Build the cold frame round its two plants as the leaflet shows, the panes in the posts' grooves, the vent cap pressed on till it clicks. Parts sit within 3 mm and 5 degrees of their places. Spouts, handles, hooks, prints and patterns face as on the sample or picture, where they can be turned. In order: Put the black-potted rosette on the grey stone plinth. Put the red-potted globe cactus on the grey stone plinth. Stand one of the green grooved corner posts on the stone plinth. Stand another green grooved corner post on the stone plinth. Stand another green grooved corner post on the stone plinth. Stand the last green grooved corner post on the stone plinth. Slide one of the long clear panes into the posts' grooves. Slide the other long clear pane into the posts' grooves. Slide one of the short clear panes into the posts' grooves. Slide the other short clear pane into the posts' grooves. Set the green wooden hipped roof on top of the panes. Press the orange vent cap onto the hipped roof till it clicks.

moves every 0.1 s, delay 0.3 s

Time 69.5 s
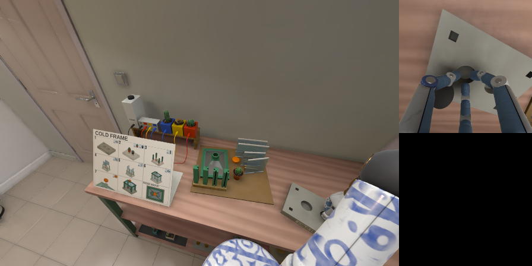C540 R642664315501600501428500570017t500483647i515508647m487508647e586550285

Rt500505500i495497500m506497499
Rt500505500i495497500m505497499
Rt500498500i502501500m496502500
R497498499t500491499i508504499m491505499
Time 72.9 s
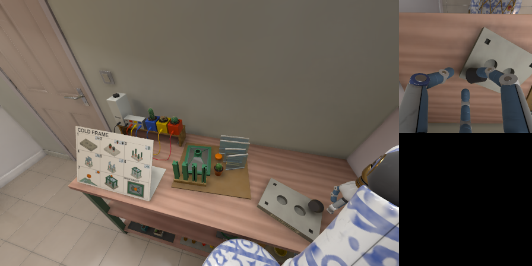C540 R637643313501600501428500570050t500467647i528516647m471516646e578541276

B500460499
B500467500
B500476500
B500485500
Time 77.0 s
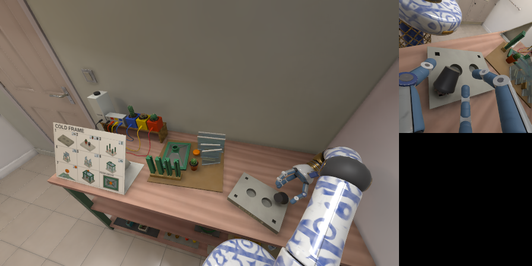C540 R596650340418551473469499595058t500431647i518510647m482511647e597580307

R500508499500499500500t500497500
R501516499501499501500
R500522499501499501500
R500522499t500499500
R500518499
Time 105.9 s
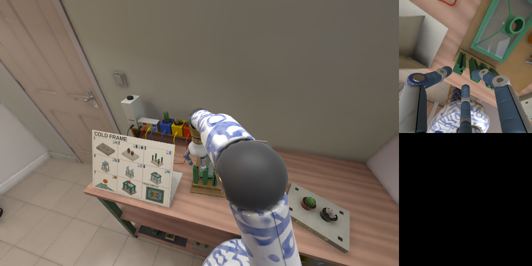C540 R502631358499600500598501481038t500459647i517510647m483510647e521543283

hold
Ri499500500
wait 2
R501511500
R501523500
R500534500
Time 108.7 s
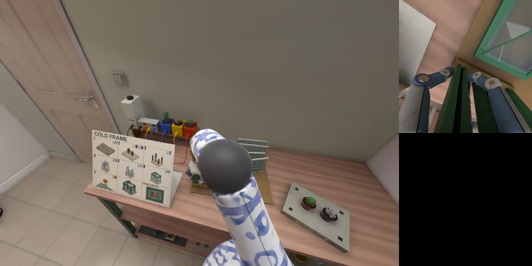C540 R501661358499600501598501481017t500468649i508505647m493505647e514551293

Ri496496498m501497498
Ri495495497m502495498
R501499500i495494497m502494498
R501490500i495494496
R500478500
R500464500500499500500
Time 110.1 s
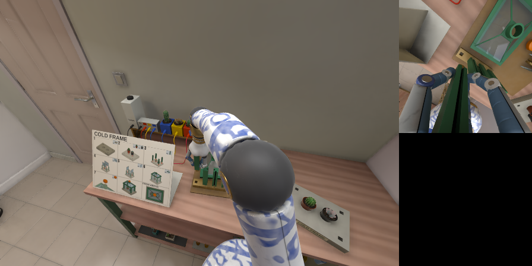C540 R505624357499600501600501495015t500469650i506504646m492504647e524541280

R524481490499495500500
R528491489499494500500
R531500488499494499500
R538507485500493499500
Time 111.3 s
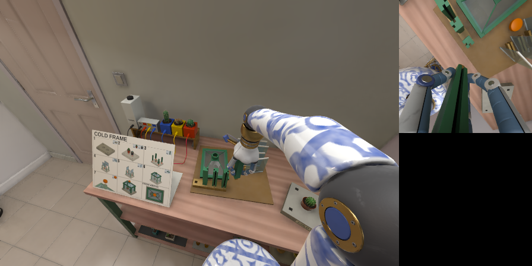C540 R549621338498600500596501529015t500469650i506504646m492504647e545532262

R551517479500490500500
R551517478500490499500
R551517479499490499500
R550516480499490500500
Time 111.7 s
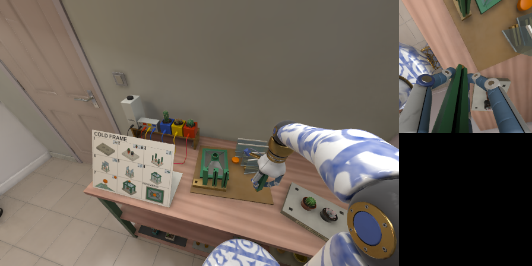C540 R570628329498600500590502543015t500469650i506504646m492504647e549532259

R551517479500490500500e500504520
R551517478500490499500
R550517479499490499500
R551517480499490499500
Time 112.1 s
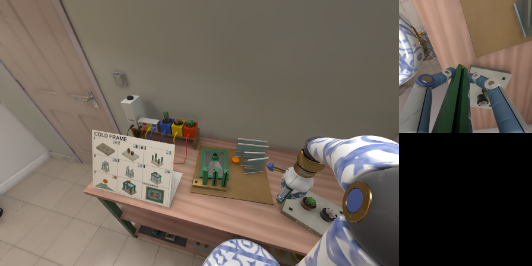C540 R592636320498600500583502555015t500469650i506504646m492504647e550533265

R551517480500490500500
R550517479500490500500
R550517479500490499500
R549517480500490499500
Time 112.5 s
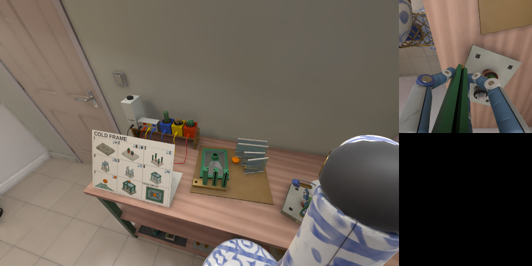C540 R613643311498600499575502567015t500469650i506504646m492504647e555537278

R546516481500492500500
R539514484500494500500
R532511487500496499500
R523507491
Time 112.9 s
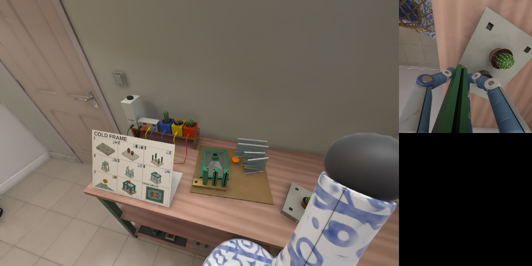C540 R633650303498600499565502576015t500469650i506504646m492504647e568543287

R516505494
R508502497
hold
hold
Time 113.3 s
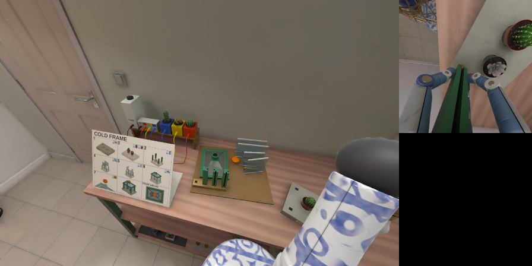C540 R644653298499600499562502578015t500469650i506504646m492504647e577548289

hold
R499504500501499500500
R499508501501497500500
R500511501e504505506
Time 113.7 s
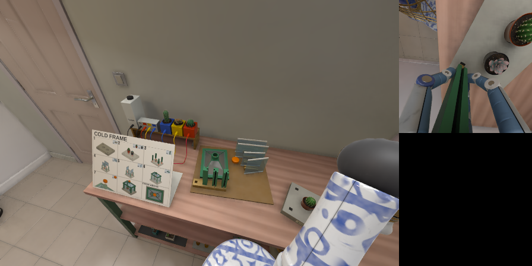C540 R644654298499600499562501578015t500469650i506504646m492504647e577548289

R500511500
R500511500500499500500
R499511499
R500512500
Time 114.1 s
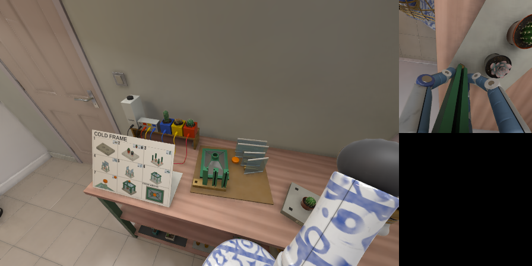C540 R644657299499600499560501580015t500469650i506504646m492504647e578549290

R500513500i501499501m502500500
R500514500i502499501
R499513500i503498501m504500499
R499513500
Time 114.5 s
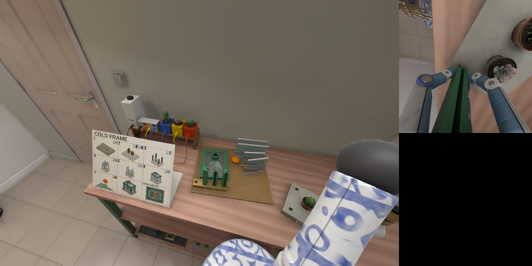C540 R645661299499600499560501580015t500470650i506505646m492504647e580551292

Ri502496500m504497498
Ri501494499m504496497
hold
R499513501t500493499i504502500m496502500
Rm497502500
Ri503503500m497503500
Rt500491499i504503500m496503500
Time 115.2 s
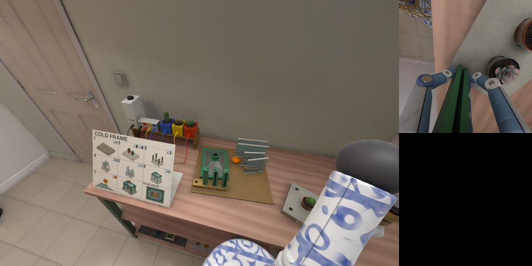C540 R645662299499600499560501580015t500470650i508505647m494505647e581552293

Rt500492499i502501500m496502500
Rt500493499m497500500
Rt500495499
Rt500498499m499499500
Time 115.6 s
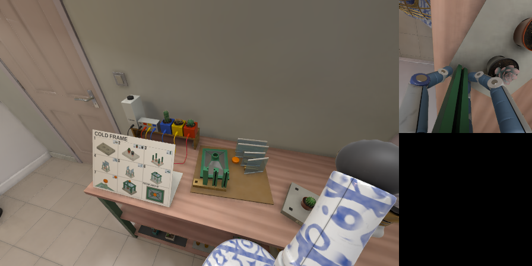C540 R645662299499600499560501580028t500461648i512508647m490508646e581551293

Ri501500500m499500500
hold
hold
R499505500
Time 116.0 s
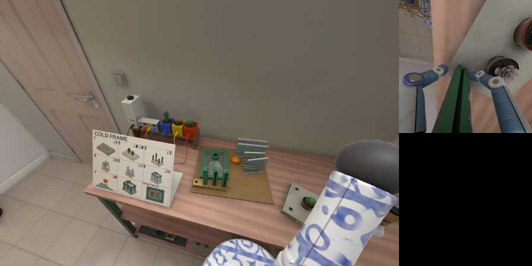C540 R645662299499600499560501580034t500455647i513508647m487508647e581551293

R500496500
R501482502
R502465503
R501453502
R501449501
R500454501
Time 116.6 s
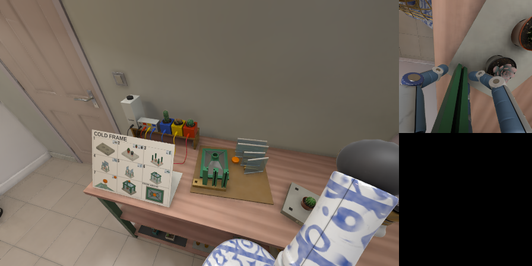C540 R645657299499600499560501580035t500455647i513508647m487508647e577548290

R499461501
R493470503500501501500e487493493
R485476507500503500500
R473482512499506500500
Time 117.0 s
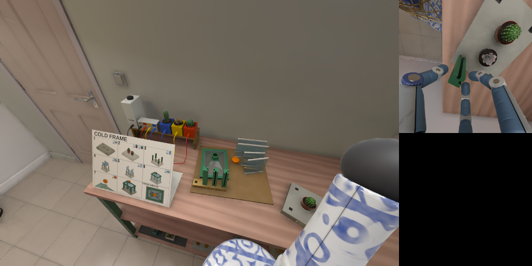C540 R645637299500600500560500580035t500455647i513508647m487508647e572543283

R464486516499509500500
R456490519500512500500
R450494521500513500500
R447497522500514500500
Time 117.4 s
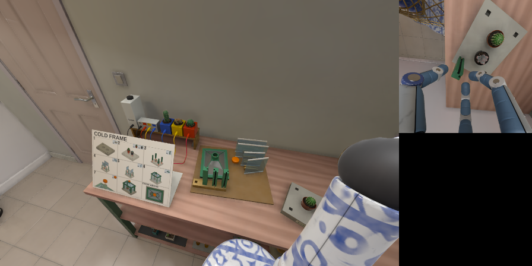C540 R637627303499600499564501576035t500455647i513508647m487508647e562538279

R447499523500514500500
R447500523500514500500
R447501522500514500500
R447502522500515501500
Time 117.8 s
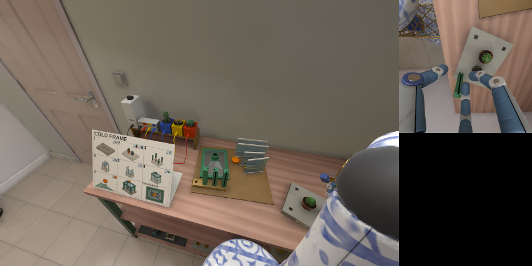C540 R619625311500600500576500565035t500455647i513508647m487508647e555534270

R448503523500515501500
R448503523500515500500
R447503522501514500500
R447503522501514501500
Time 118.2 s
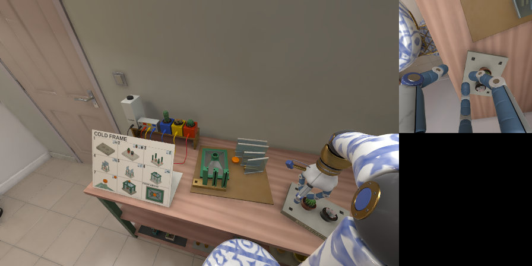C540 R594626321500600499589500545035t500455647i513508647m487508647e551532260

R447504522501515501500
R448504523500515500500
R448503523500514500500
R448503523501514501500
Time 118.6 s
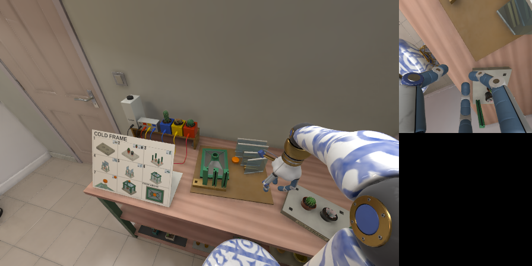C540 R575627330500600500596500529035t500455647i513508647m487508647e549532260

R447503523501514501500
R447503523501515501500
R447504523500515500500
R450504522500514500500
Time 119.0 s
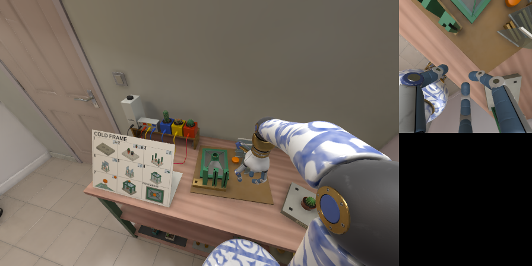C540 R550628340500600500600500506035t500455647i513508647m487508647e542534268

R453503521501512501500e475509518
R459502518501509501500e478509515
R466502514501506500500
R477502510
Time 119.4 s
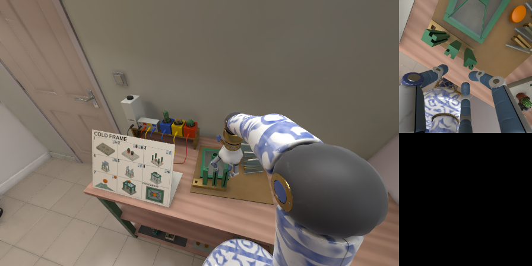C540 R528630350500600499599499486035t500455647i513508647m487508647e533537277

R484501507501501501500
R492500504
hold
R501500500500500500500
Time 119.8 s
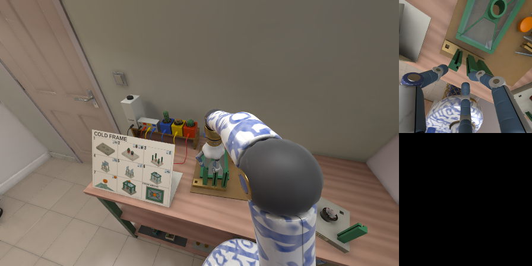C540 R516631355500600499598499478035t500455647i513508647m487508647e527540281

hold
R501502500
R500510499500501500500
R500522499501501500500
R500533499
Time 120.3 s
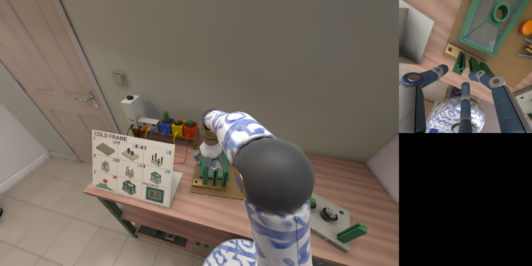C540 R514631356500600500598500478035t500455647i513508647m487508647e527540281

R501539499
R500541500
R500539500
R498533500
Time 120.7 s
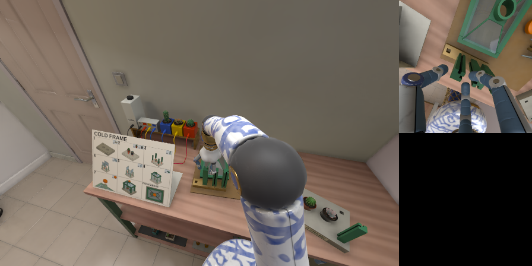C540 R514641356500600500597500477035t500455647i513508647m487508647e524543285

R497526500501500501500
R498518501
R500511501
R500505501
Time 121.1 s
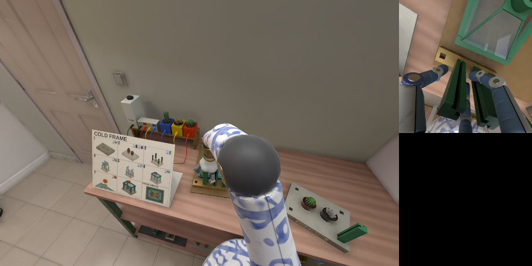C540 R513656356500600500597500477035t500455647i513508647m487508647e521547291

hold
hold
Rt500510500i496498500m504498500
Rt500504502
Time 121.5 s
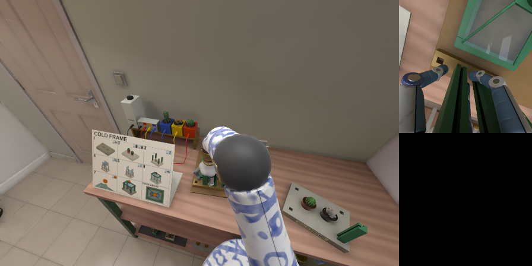C540 R513661356499600501597501477035t500455647i513508647m487508647e520548292

Rt500504502
Rt500504502i496497499m503498500
Rt500507501m503498500
Rt500508500
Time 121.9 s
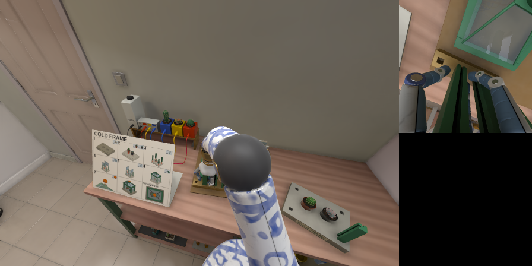C540 R513660356499600501597501477027t500460648i511507647m490506647e520548292

Rt500509500
Rt500509499
Rt500509499i498499500
Rt500511498i497498500m502498499
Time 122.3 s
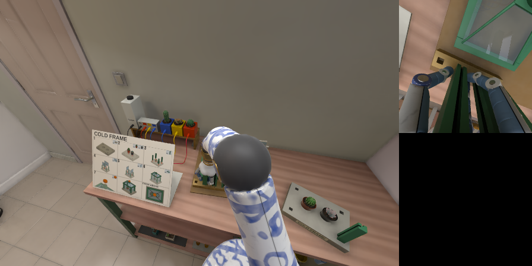C540 R513660356499600501597501477019t500466649i508505646m492505647e521548292

Rm502497499
Ri496496499m503496498
R501499499i496495498m503494498
R501491499i496494497m503493497
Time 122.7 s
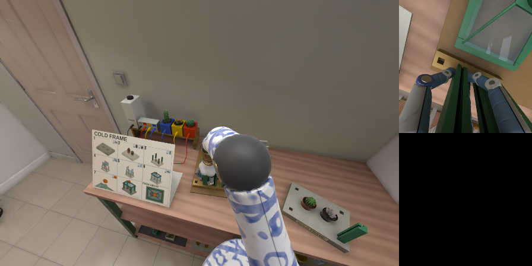C540 R513660356499600501597501477016t500470650i508505647m493506647e521548292

R500480500
R500465501500501500500
R502455502500502500500
R503451505500503500500
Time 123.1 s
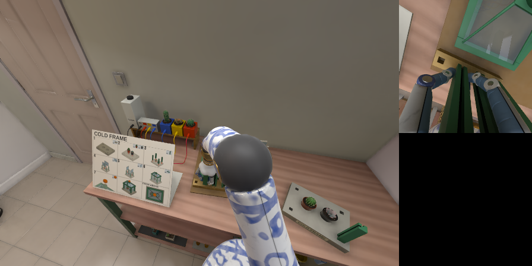C540 R513658356499600501597501477015t500470650i507505648m492505647e521546290

R505452508499504499500
R507460512499504499500
R510470515500504500500
R514482519500504500500
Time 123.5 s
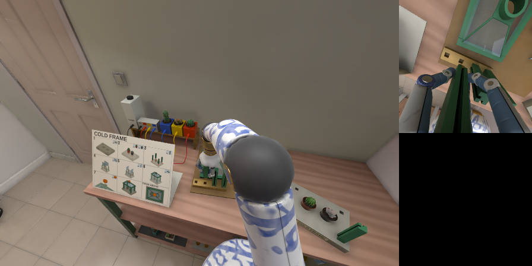C540 R514640358499600502597502474015t500470650i507505647m492505647e525542284

R518491523500504500500
R523499522500503500500
R529505517500503500500
R537508508500504500500
